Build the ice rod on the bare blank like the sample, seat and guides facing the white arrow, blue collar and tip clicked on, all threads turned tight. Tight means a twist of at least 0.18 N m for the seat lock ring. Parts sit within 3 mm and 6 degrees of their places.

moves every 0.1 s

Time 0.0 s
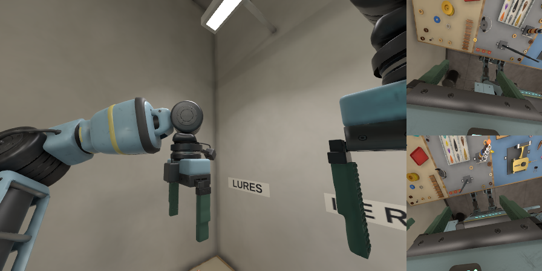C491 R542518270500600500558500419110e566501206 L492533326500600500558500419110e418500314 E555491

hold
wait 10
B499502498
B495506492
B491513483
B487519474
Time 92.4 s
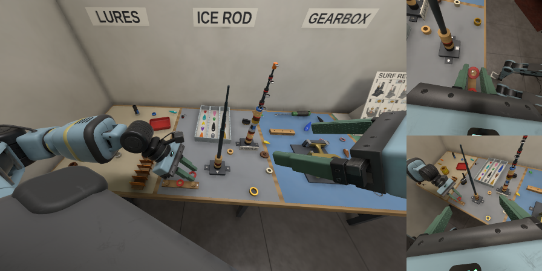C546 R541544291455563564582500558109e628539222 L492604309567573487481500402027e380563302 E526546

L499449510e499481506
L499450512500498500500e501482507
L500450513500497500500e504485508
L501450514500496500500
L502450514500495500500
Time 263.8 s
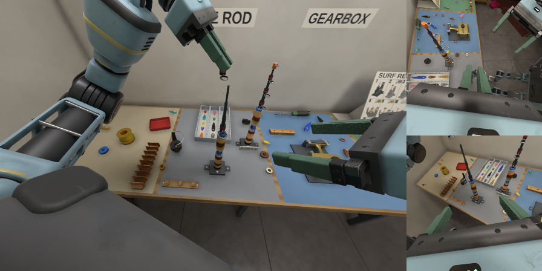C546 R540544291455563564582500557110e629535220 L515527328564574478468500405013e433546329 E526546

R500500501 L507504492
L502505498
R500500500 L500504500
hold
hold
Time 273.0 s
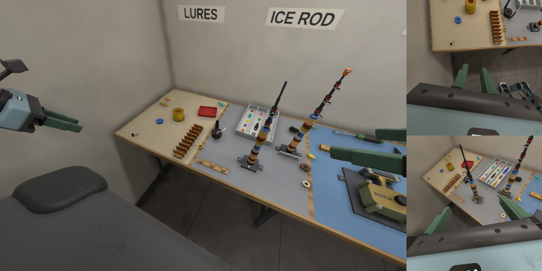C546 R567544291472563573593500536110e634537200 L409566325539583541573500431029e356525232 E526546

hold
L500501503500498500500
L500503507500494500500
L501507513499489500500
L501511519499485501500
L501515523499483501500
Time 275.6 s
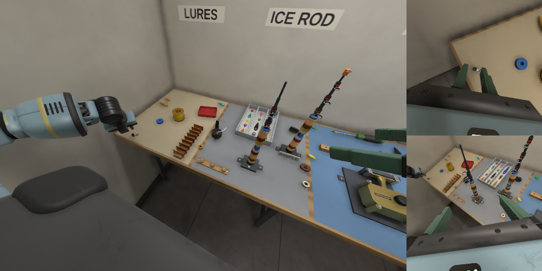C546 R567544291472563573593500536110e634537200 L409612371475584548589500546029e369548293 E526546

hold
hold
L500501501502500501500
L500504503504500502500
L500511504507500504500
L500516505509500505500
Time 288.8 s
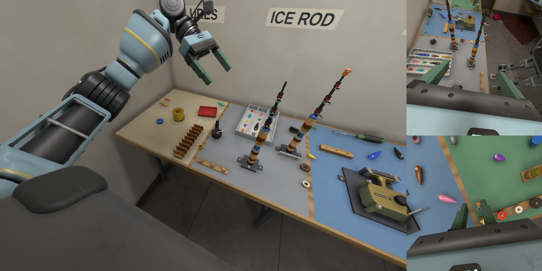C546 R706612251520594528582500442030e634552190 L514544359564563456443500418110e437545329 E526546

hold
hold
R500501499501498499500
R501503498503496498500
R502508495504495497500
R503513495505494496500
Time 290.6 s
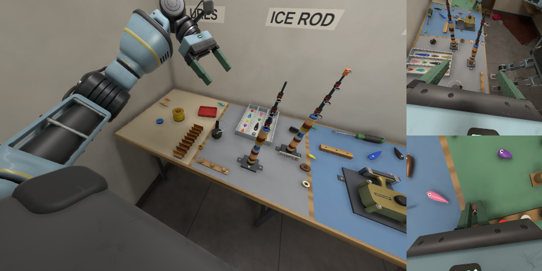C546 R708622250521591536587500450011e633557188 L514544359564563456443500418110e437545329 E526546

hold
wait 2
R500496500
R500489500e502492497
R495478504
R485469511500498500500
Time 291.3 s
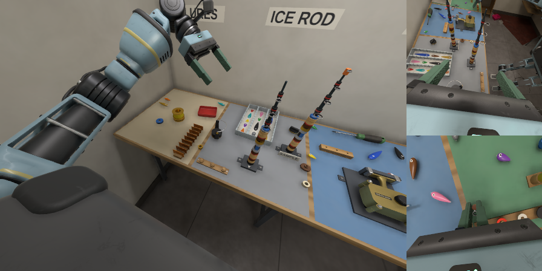C546 R707617251521591536587500450010e633553186 L514544358564563456443500418110e437545329 E526546

R473467519500497500500
R465471525500496501500
R461475529500496501500
R459478530501496500500
R458479531501496500500
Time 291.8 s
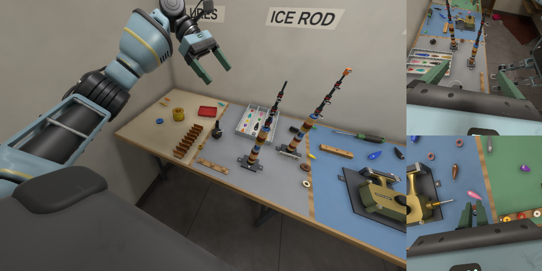C546 R688602263519591538590499456010e633548179 L514544358564563456443500418110e437544329 E526546

R458479530500496501500
R458479531500496501500e501495508
R458480531500496500500e501495510
R458480530500497500500e502494515
R458480529500498501500e501497515
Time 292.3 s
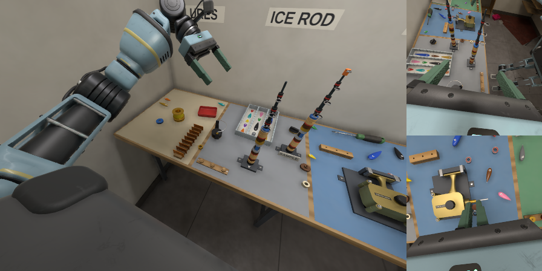C546 R666591279517591539593499462010e634546184 L514544359564563456443500418110e437545329 E526546

R458479528500498501500e501498519
R458478528500498500500e501497522
R457477527500498500500e500496524
R457477526500498500500e499495526
R457476526500498501500e498493528
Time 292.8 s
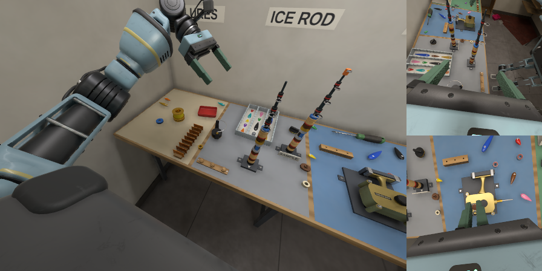C546 R643579294515591540594499465010e634544196 L514544359564563456443500418110e437544329 E526546

R457477526500498501500e497493529
R457475525
R457475524500499500500
R457474523
R457475522500499500500
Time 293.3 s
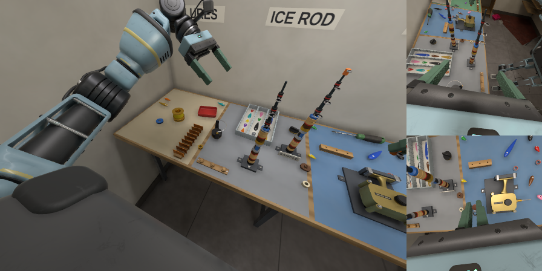C546 R620565307514591540595500467010e631539213 L514544358564563456443500418110e437545329 E526546

R457475522e487484535
R456474522
R456473521
R456475520
R456474519
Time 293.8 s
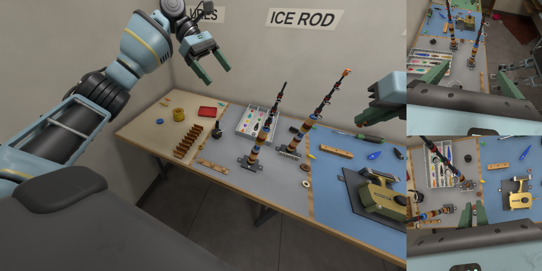C546 R596552318514591540595500468010e622532232 L514545359564563456443500418110e437545329 E526546

R455474518501499500500e476480530
R455473518e473477529
R455474517
R454474517500500501500
R455475516
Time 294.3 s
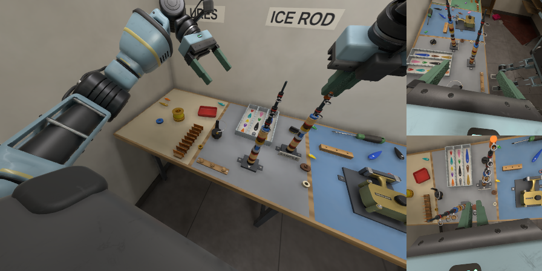C546 R572538327513591540595500468010e607520248 L514544358564563456443500418110e437545329 E526546

R454476516
R455478514
R462484511e468484515
R472492508e476490511
R483499505e487497506
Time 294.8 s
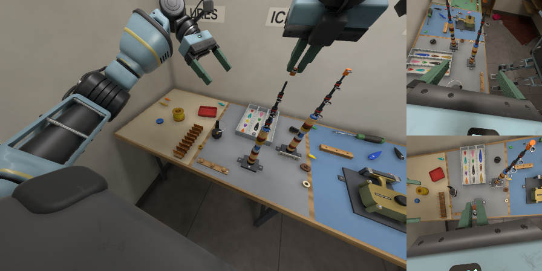C546 R552528333513591540595500468010e589512258 L514544358564563456443500418110e437545329 E526546

R493504502e495501504
R499504501e501502500
Re501501500
hold
hold
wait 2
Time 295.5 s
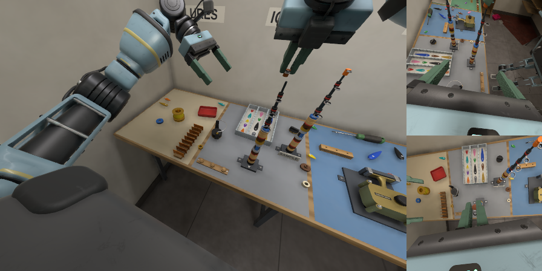C546 R549529334513591540595500469010e588513259 L514544359564563456443500418110e437545329 E526546

R501500498
R502500495
R502500494
R502500495
R501501497
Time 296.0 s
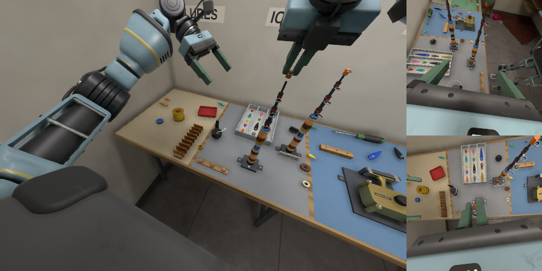C546 R549529332513591540595500469010e590513258 L514544359564563456443500418110e437545329 E526546

hold
R500501500
hold
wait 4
R500500500501500500500
R500503500
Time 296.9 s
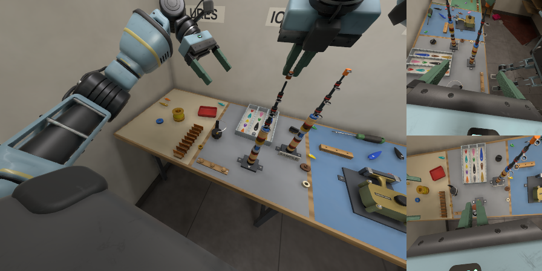C546 R550530332513590541595500469010e591513258 L514544359564563456443500418110e437545329 E526546

R500507500
R500509500
R500510500
R500511500
R500511500
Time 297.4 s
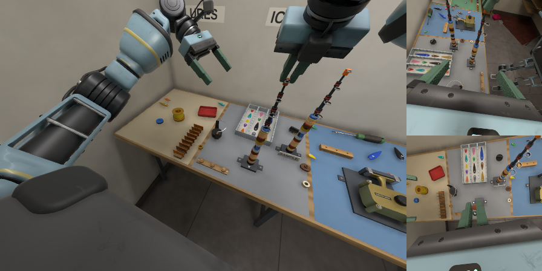C546 R550534332513590542595501468010e592516258 L514544359564563456443500418110e437545329 E526546

R500511500
R500512500
R500512499
hold
hold
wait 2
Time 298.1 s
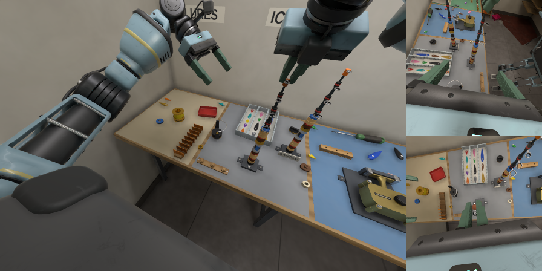C545 R550534332513589543595501468010e593516258 L514544359564563456443500418110e437545329 E526546

R500509500
R500506499
R500503499
R500501499
R500499499
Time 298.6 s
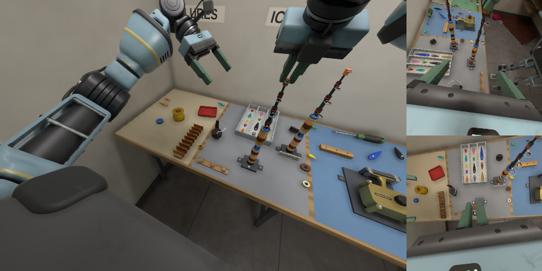C546 R549534332513590541595500469010e592516258 L514544359564563456443500418110e437545329 E526546

R500498499
hold
hold
hold
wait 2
R500498499500500500515
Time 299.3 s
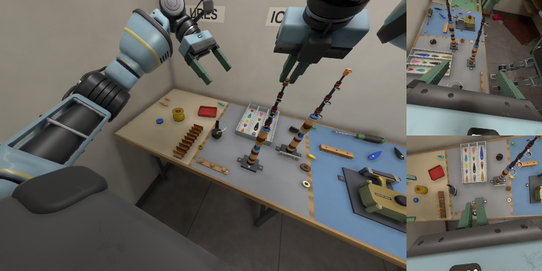C546 R549534332513590541595500469010e592516258 L514544358564563456443500418110e437545329 E526546

hold
hold
hold
hold
hold
R500497499
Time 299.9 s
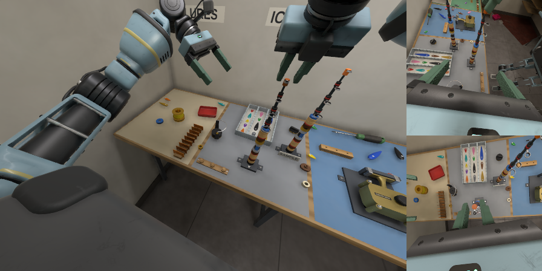C546 R549533332513590541595500469025e592516258 L514544359564563456443500418110e437545329 E526546

R500490497
R503480491e501482492
R510473484e508474483
R519472477e515479480
R527479474e523489477
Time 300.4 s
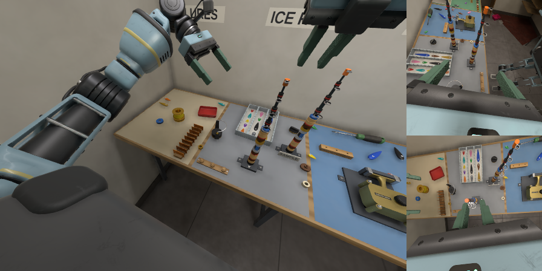C546 R555522324513590541595500469025e595507252 L514544359564563456443500418110e437545329 E526546

R529487476500500500525e524493477
R525492481e520495480
R517495486
R510498492
R504499497
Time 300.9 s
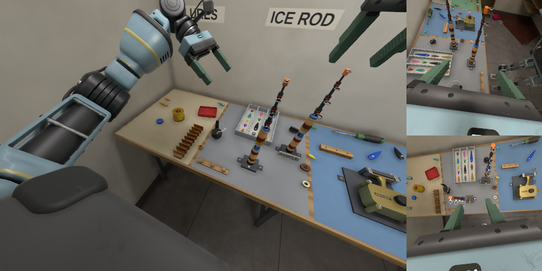C546 R565519316513590541595500469050e605506243 L514544359564563456443500418110e437545329 E526546

hold
hold
hold
hold
hold
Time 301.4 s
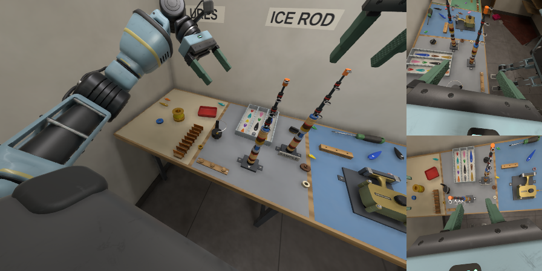C546 R565519316513590541595500469050e605506243 L514544359564563456443500418110e437545329 E526546

hold
hold
hold
hold
hold
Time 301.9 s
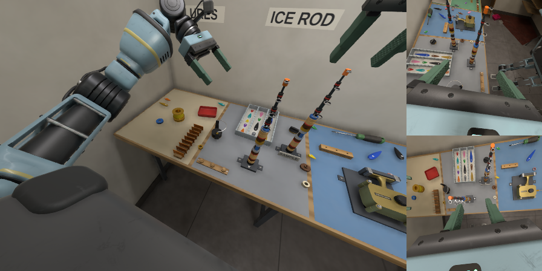C546 R565519316513590541595500469050e605506243 L514544359564563456443500418110e437545329 E526546

done
